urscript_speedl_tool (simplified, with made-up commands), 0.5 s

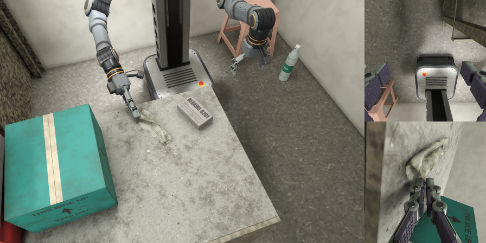R -163 785 544, 46 43 -78, 31 -90 -31, 2. L 260 762 738, 0 100 0, -95 0 -32, 106. Camera 1590, 1 84 55, 100 -1 0

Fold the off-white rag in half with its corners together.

right: speedl(in_tool([0.000, 0.004, -0.004, 0.00, 0.00, 0.00]), a=5)
right: rq_move(213)
left: speedl(in_tool([0.000, 0.000, 0.000, 0.00, 0.00, 0.00]), a=5)
left: rq_move(0)
